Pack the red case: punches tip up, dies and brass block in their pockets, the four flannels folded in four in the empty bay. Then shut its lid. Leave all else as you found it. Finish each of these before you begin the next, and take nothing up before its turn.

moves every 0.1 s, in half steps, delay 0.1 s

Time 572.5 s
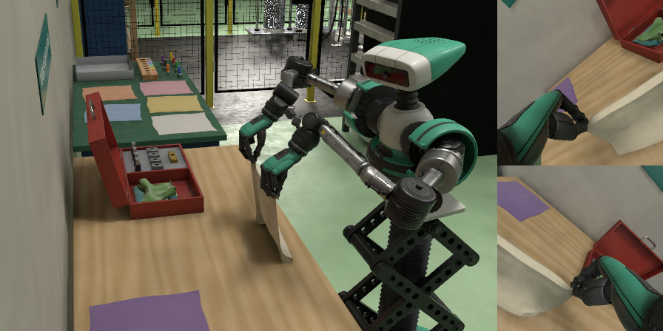C524 R506682663501600501404501474000t516541625i526549625m506549625r490543556l478542551e543638755 L520682606501600500596499526000t514461625i522452625m508451624r490457556l478458551e595659549

R463534492 L463534490
R461534491 L461534491e490508508
R459534489 L461534491e488506509
R459534489 L459532489
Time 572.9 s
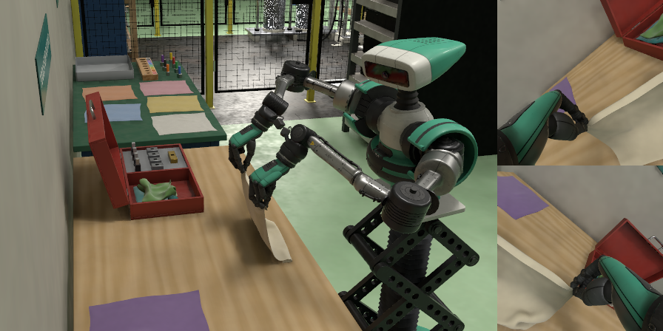C524 R497690660501600500404501474000t516541625i526549625m506549625r490543556l478542551e541641751 L511690603501600500596499526000t514461625i522452625m508451624r490457556l478458551e594661551

R461534489 L460534487
R459530489e490506481 L459530489
R459530491 L459530491
R457528490 L459528489
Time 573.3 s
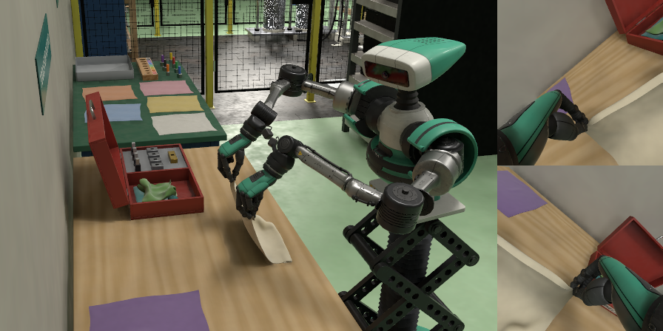C524 R489697658501600500404501474000t516541625i526549625m506549625r490543556l478542551e538643747 L502697601500600500597499526000t514461625i522452625m508451624r490457556l478458551e591664553

R458528488 L458528488
R458528488 L458528488
R463524490 L463524490
R469520493 L469518493
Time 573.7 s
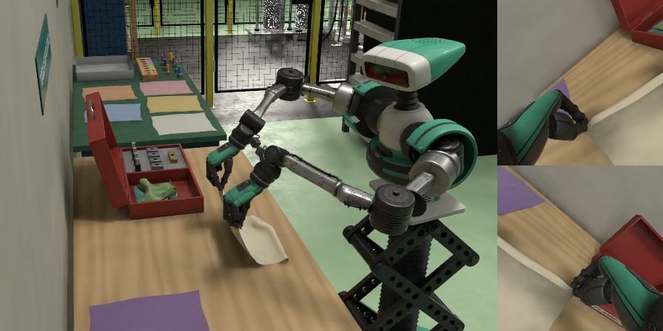C524 R480703656501600500404501473000t516541625i526549625m506549625r490543556l478542551e536646742 L494703599501600500596499526000t514461625i522452625m508451624r490457556l478458551e587666556

R477514495 L477514493e490498510
R484510496 L484510496
R492504498 L492502498
L498502500
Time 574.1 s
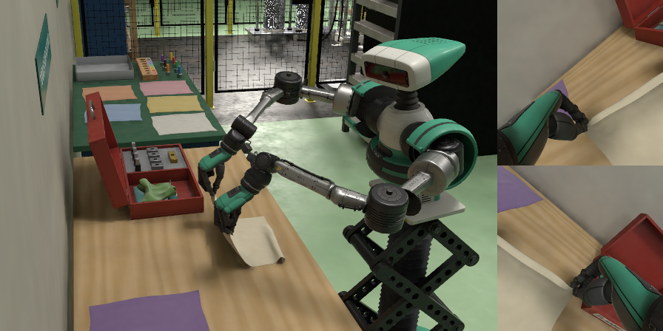C524 R475706654501600500404501474000t516541625i526549625m506549625r490543556l478542551e535647739 L489706597501600500597499526000t514461625i522452625m508451624r490457556l478458551e585666558

hold
R500498500
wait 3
R494502499 L494500499
R486504497 L486504497
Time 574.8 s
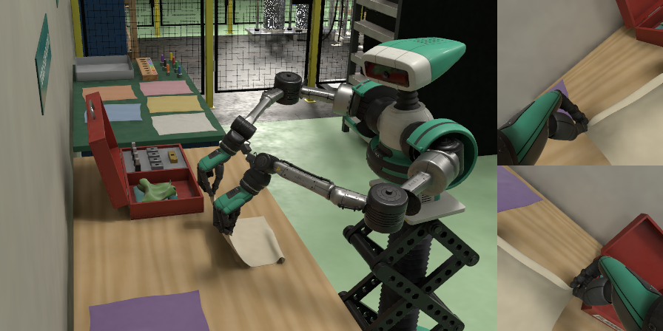C524 R474707654500600500404500474000t516541625i526549625m506549625r490543556l478542551e535648739 L488707597500600500596500526000t514461625i522452625m508451624r490457556l478458551e585667558

R479508495 L479506495
R473510492 L473510494
R471510491 L469510493
R469510493 L467510492
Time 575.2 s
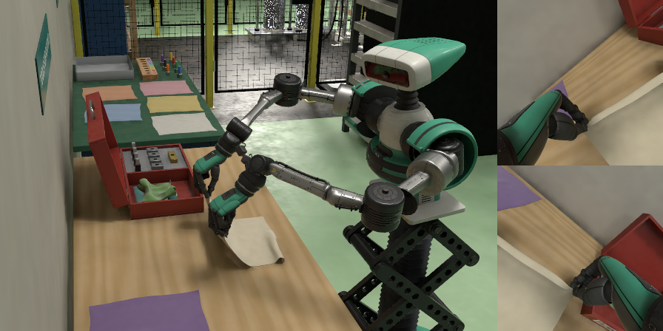C524 R470708653500600500404500474000t516541625i526549625m506549625r490543556l478542551e534649736 L484708596500600500597500526000t514461625i522452625m508451624r490457556l478458551e582667561

R469510493 L469510491500498502500
R471510493 L471510491
R475508494 L473508494
R479506495 L477506495
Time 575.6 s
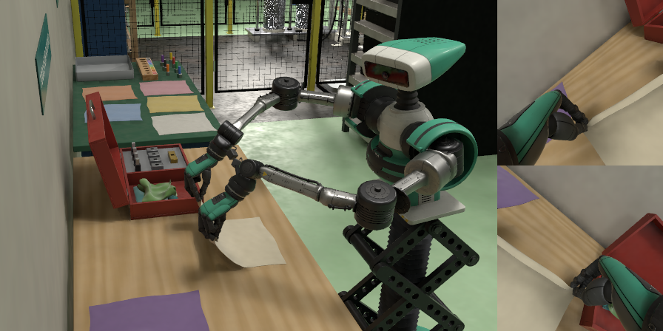C524 R464710652500600500404500473000t516541625i526549625m506549625r490543556l478542551e533651731 L478710594500600500596500527000t514461625i522453625m508451624r490457556l478458551e579668565

R484506496 L482504496
R488504497 L488504497
hold
R498500498500500502500
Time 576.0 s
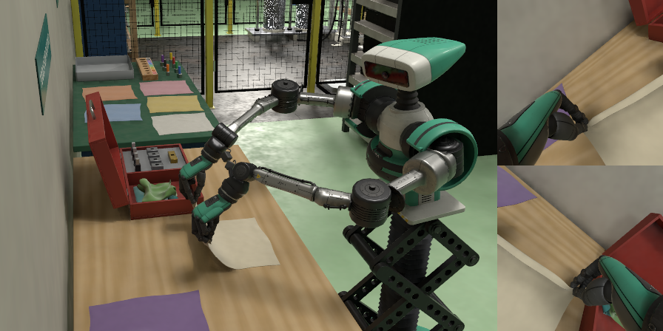C524 R460712651500600500404500474000t516541625i526549625m506549625r490543556l478542551e532652728 L474712594500600500596500527000t514461625i522453625m508451624r490457556l478458551e577668567

hold
hold
hold
hold
R511494505 L512496503
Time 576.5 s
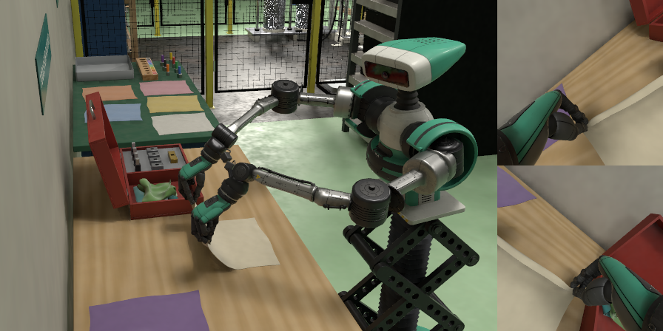C524 R460712650499600500404499473000t516541625i526549625m506549625r490543556l478542551e532652728 L474712593500600500596500527000t514461625i522453625m508451624r490457556l478458551e577668567

R525490508 L525492506
R541486511 L543486510
R552486514 L552484514e528492467
R558484515 L558486515500502498500
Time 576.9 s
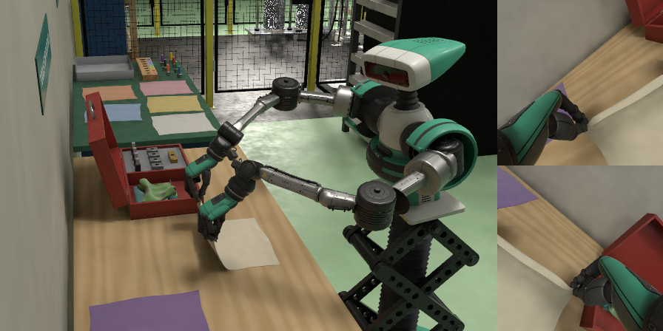C524 R465710652499600500404499474000t516541625i526549625m506549625r490543556l478542551e533651732 L479710595499600500596501527000t514461625i522453625m508451624r490457556l478458551e579668564

R558486515500500498500 L558488515
R558494515 L560494516
R558502515 L558502515
R556514515 L558514513
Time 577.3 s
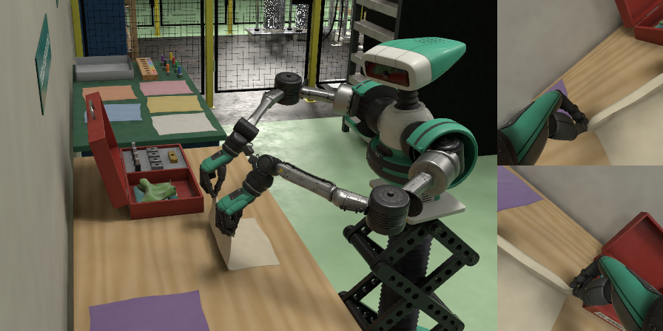C524 R477708655499600500404499474000t516541625i526549625m506549625r490543556l478542551e535648740 L491708598499600500596501526000t514461625i522453625m508451624r490457556l478458551e586668558

R554522514 L557522513
R552528514 L554528514
R553530512 L552530514e527506481
R551532512 L550530514
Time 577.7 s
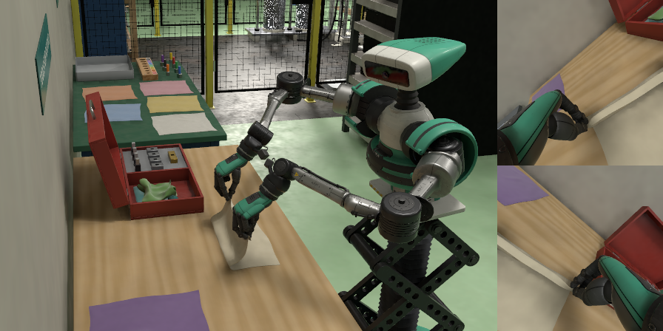C524 R488713658500600500404500474000t516541625i526549625m506549625r490543556l478542551e537649746 L502713601500600500596500526000t514461625i522453625m508451624r490457556l478458551e592670553

R549534511e508506520 L551532512
R547536511e507506516 L548536513
R547538511 L546538513
R542542512 L543542510
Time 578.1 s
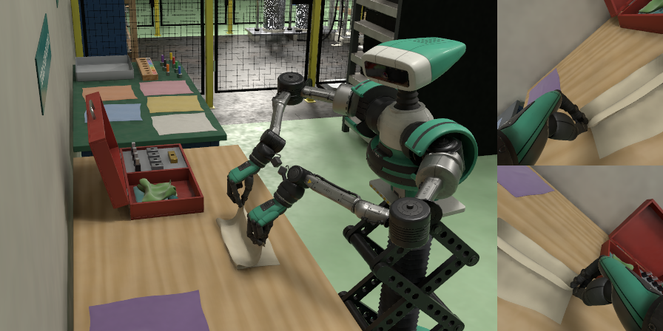C524 R498720661500600500404500474000t516541625i526549625m506549625r490543556l478542551e539651750 L512720603500600500596500526000t514461625i522453625m508451624r490457556l478458551e597672550

R539544511 L541544509
R529542507 L531542507
R521538505 L521538507
R514530503 L512530503
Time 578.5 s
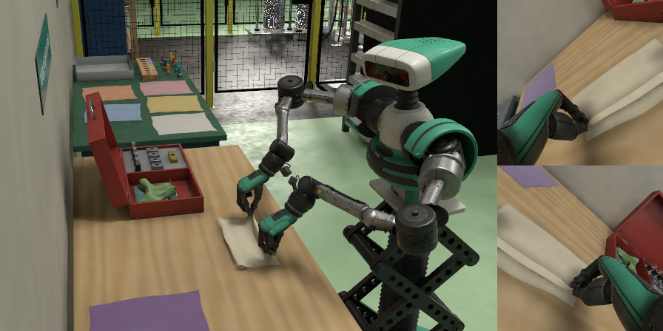C524 R504728662500600500404500474000t516541625i526549625m506549625r490543556l478542551e539655752 L519727605500600500596500526000t514461625i522453625m508451624r490457556l478458551e602675549

R507522504 L508522502
R502510500 L504510501
hold
L500500500
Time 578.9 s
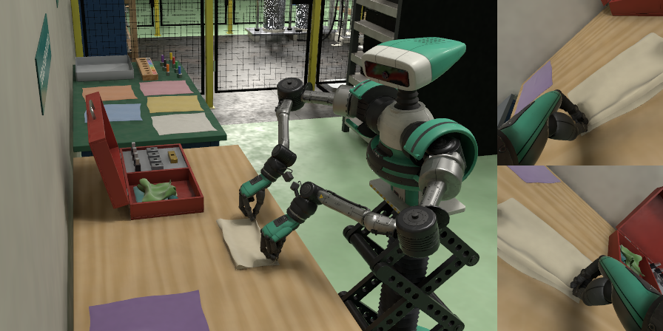C524 R506732663500600500404500473000t516541625i526549625m506549625r490543556l478542551e539657752 L521732606500600500596500526000t514461625i522453625m508451624r490457556l478458551e603677549

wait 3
Rt503532484i493486494
Rt502521490i495493496m499493494r500499502l500499501 Lt504476490i499506497m498505496r500501502l500501501
Rt500500498i498508500m500509499r500499503l501498505 Lt502498497i502489502m500490500r500501504l500501503
Rt500484500i500515500m501519500r500498508l501497506 Lt501513499i502480501m499481501r500504507l501502507
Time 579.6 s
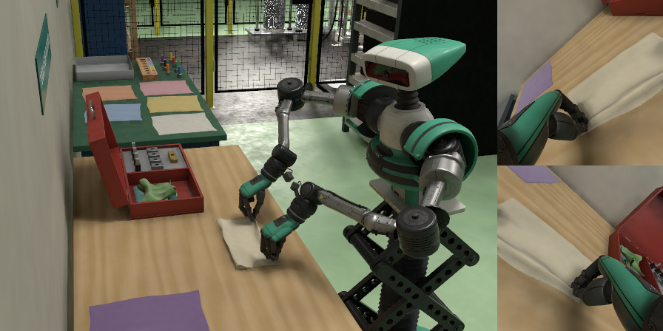C524 R506732663500600500404500474000t515542624i524550626m505550625r490542557l478541551e539657751 L521732606500600500596500526000t514461625i522452625m507450624r490457557l478459552e603677549

Rt500480501i500518501m501520501r500499505l501499505 Lt501517499i501480501m499480501r500502508
R500500500t500481501i499516500m501515501 Li500484499m499486501
Rt500493500i500508500m500505500r500500502l500500502 Lt500507500i500494499m500495500l500500502
Ll500500502
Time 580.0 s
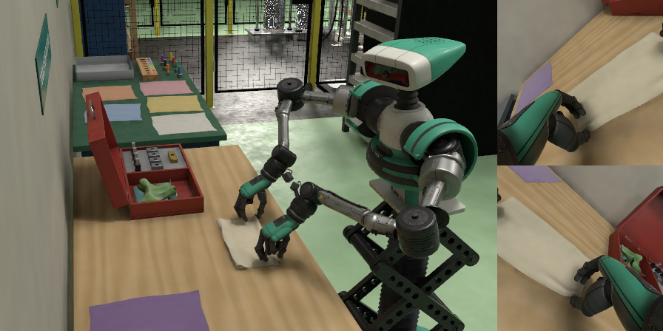C524 R506733663500600500404500474032t515523625i524569626m506571625r490541563l479539557e539657751 L521732606500600500597500526031t515476624i524430626m506429625r490460565l479461558e603677549

Rr500500502l500500502 Lm500501500r500500501
Rr500500502
hold
Rr500499501
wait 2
R500494500t500494500i500505500m500505500 L502482500500504500500t500506500i500494500m500493500
R500490500i500506500m500506500 L502464502500510500500t500509500i500491500m500490500
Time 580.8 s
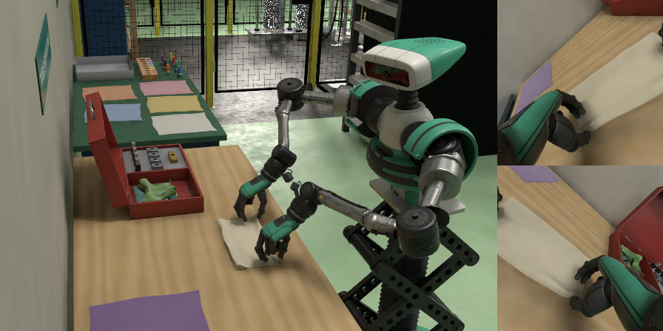C524 R506733663500600500404500474032t515523624i524570626m506570625r490540566l479539559e539657751 L521732606500600500596500526032t515476624i524430625m506430625r490460566l479461560e603677549

R502482500 L496456499500520500500m500492500
R502480500 L492464500500528500500m500496500e509474488
R502476500 L492476498500534500500
R502476502 L492484498500536500500
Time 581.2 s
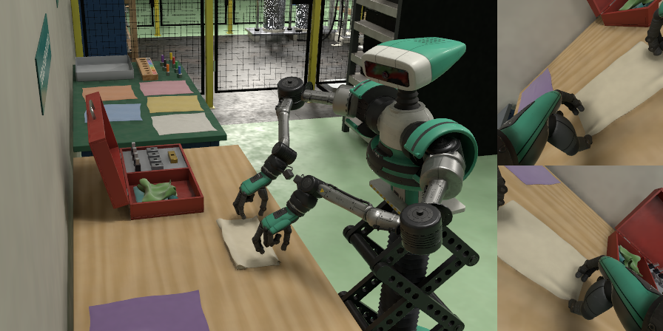C524 R507730663500600500404500474044t515518624i524576626m506576625r490540566l479539559e540656752 L520725606500600500599500514049t515485624i524421625m506421625r490460566l479461560e604673547

R501478504 L492488498500536500500
R498480508 L490488498500536502500
R495480511500498500500 L490490498502536502500
R493482515500496500500 L490492498502536500500
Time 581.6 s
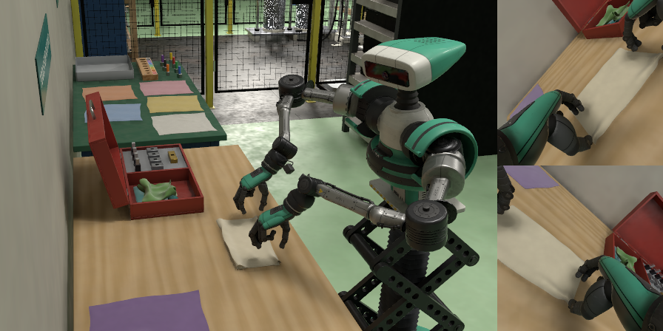C524 R507725664500600500404500473044t515518624i524576626m506576625r490540566l479539559e540654754 L518722605500600499599500489050t515485624i524421625m506421625r490460566l479461560e606670545

R492486517500494500500 L490492498500536500500
R492488519 L490494500500536500500
R492490519500496500500 L487496501500536500500
R492492519500496500500 L487496501502536500500
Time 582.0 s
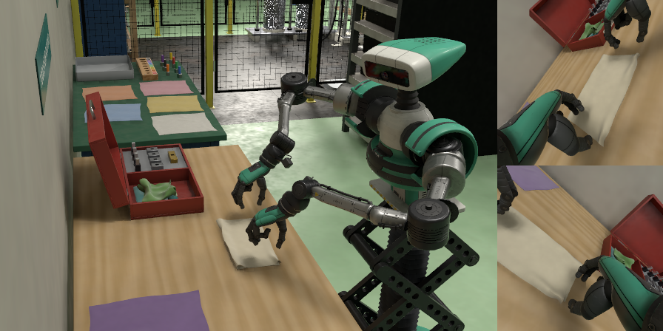C524 R505722667500600500404500471044t515518624i524576626m506576625r490540566l479539559e543653757 L516721605500600499593500464050t515485624i524421625m506421625r490460566l479461560e606669545

R492492519500494500500 L490498500500536502500
R491492521 L490500500500536502500e487496505
R491492521500496500500 L489502502500536500500
R491492521500496500500 L487502501500536500500
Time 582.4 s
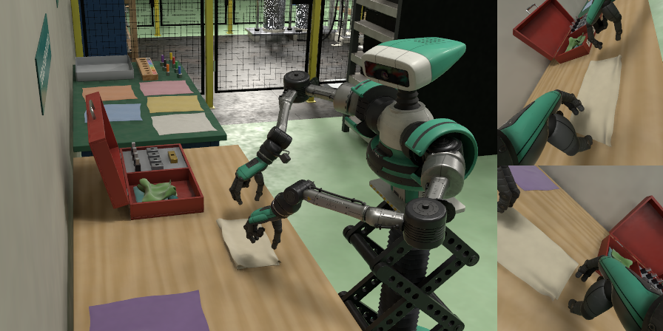C524 R503721671500600500405500468044t515518624i524576626m506576625r490540566l479539559e545653761 L514721605500600500581500441050t515485624i524421625m506421625r490460566l479461560e604669546

R492492519500496500500 L489504504500536500500
R492490519500496500500 L489504502500536500500
R492490519500496500500 L489506502500536500500
R491490521500496500500 L487506501500536500500
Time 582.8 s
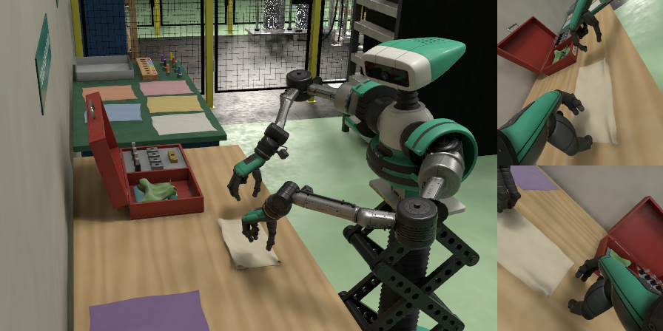C524 R501719675500600500406500465044t515518624i524576626m506576625r490540566l479539559e548652765 L512722606500600500564500423050t515485624i524421625m506421625r490460566l479461560e600670548

R491492521500496500500e514492518 L489506504500536500500
R491492521500496500500 L489506504500536500500e471504520
R492494517500496500500 L489506502500532502500
R493492513500496500500 L489502502500526502500
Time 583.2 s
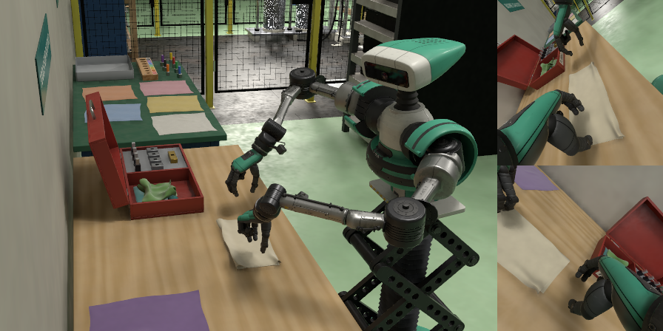C524 R499718679500600500407500462044t515518624i524576626m506576625r490540566l479539559e551651768 L510723606500600500542500409050t515485624i524421625m506421625r490460566l479461560e594672552

R495496511 L493504503500520500500
R498496508 L496502501500514500500
R499498504
L500500500500502500500
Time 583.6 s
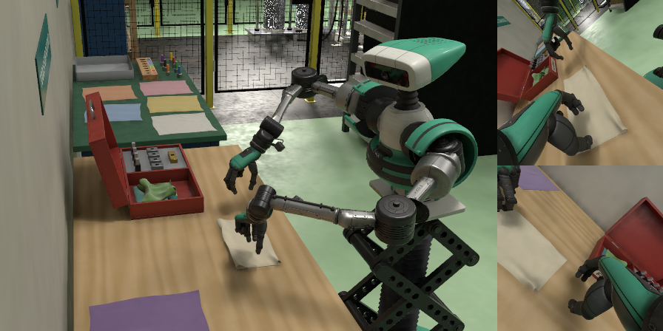C524 R498717681500600500408500461044t515518624i524576626m506576625r490540566l479539559e552651770 L508724607500600500527500404050t515485624i524421625m506421625r490460566l479461560e590673555

hold
hold
L500508502
L497516503
L497526505
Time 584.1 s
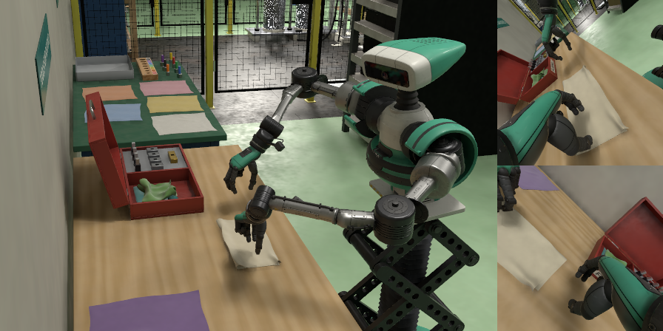C524 R498716681500600500408500461044t515518624i524576626m506576625r490540566l479539559e553651770 L508724607500600500527500404050t515485624i524421625m506421625r490460566l479461560e590673556

L496532507502500500500
L496532507
L499528504
L500520500
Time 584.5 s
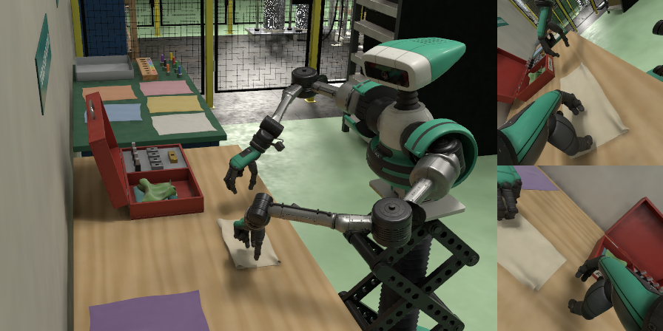C524 R498717681500600500408500461044t515518624i524576626m506576625r490540566l479539559e553651770 L507731608500600501526501404050t515485624i524421625m506421625r490460566l479461560e589676557

L500514500
L500506500
hold
hold
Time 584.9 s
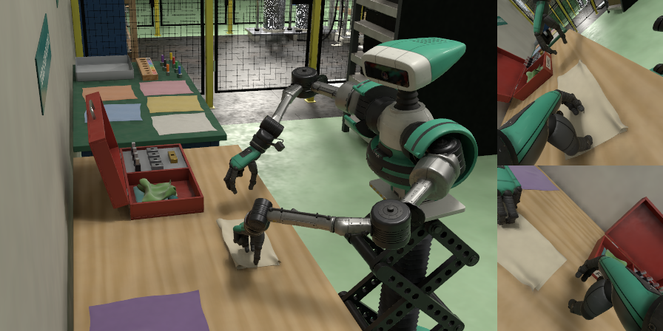C524 R498717681500600500408500461044t515518624i524576626m506576625r490540566l479539559e552651770 L507734608500600501526501404050t515485624i524421625m506421625r490460566l479461560e589677558

L500500500
L500504500
L500508500
L500510500
L502510500
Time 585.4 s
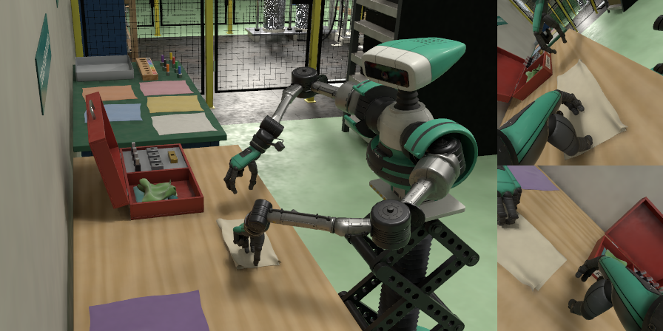C524 R498716681500600500408500461044t515518624i524576626m506576625r490540566l479539559e552651770 L507734608500600501527501404050t515485624i524421625m506421625r490460566l479461560e589678558

L502512500
hold
Lt500500501
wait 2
Lt500495500i500505500m500505500
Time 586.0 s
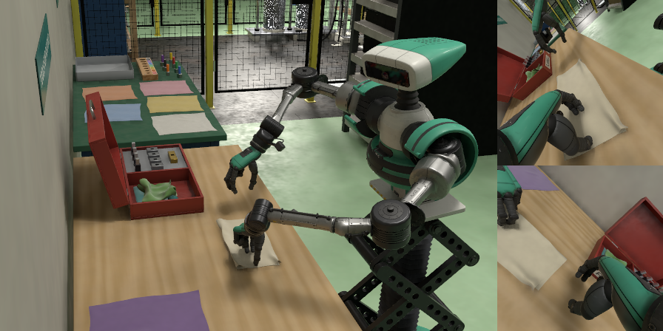C524 R498716681500600500408500461044t515518624i524576626m506576625r490540566l479539559e552651770 L507734608499600500527500404050t515486624i524421625m506421625r490460566l479461560e589678558

L500510498
Lm500505500
Lt500495500i500504500m500505500
Li500504500m500505500
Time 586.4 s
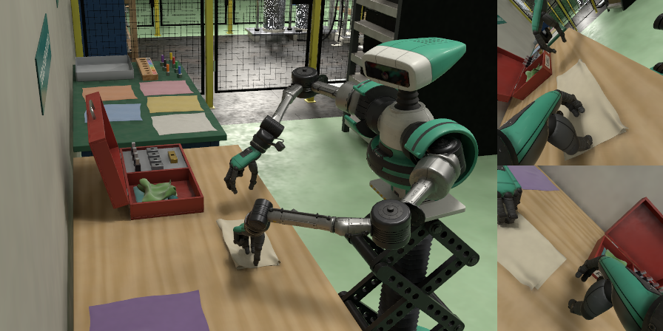C524 R498716681500600500408500461044t515518624i524576626m506576625r490540566l479539559e552651770 L507734608499600500527500404044t515485624i524426625m506426625r490460566l479461560e589678558

Lt500495500i500504500m500505500
Li500504500m500505500
Lt500494500i500504500m500505500
Li500504500m500505500
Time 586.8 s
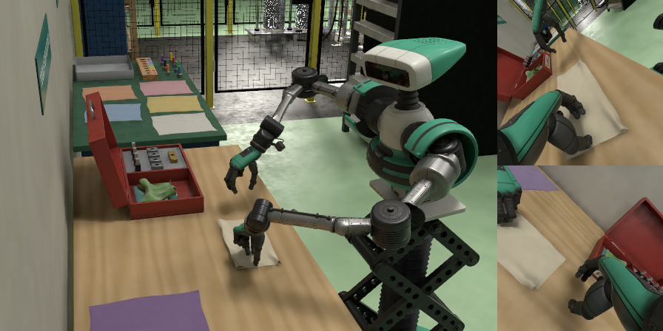C524 R498716681500600500408500461044t515518624i524576626m506576625r490540566l479539559e552651770 L507734608499600500527500404038t515484625i524430625m506432625r490460566l479461560e589678558

Lt500494500i500504500m500505500
Lt500498500i500504500m500505500
Li500504500m500505500
Li500504500m500505500
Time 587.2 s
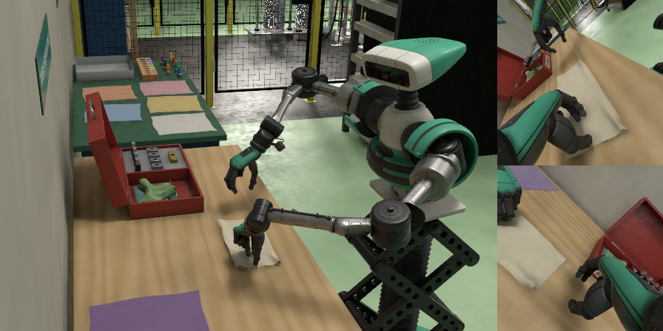C524 R498716681500600500408500461044t515518624i524576626m506576625r490540566l479539559e552651770 L507734608499600500527500404033t515483625i524435625m506437625r490460566l479461560e589678558

Li500504500m500505500
Li500505500m500505500
Li500505500m500505500
Li500505500m500505500
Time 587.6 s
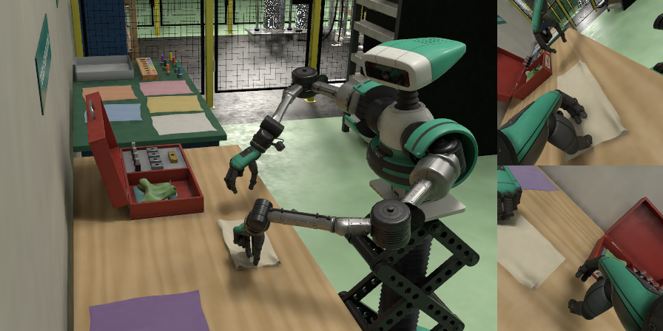C524 R498716681500600500408500461044t515518624i524576626m506576625r490540566l479539559e553651770 L507734608499600500527500404028t515484625i524439625m506443625r490460566l479461560e589678558

Li500505500m500506500
Li500505500m500506500
Li500506500m500506500
Li500506500
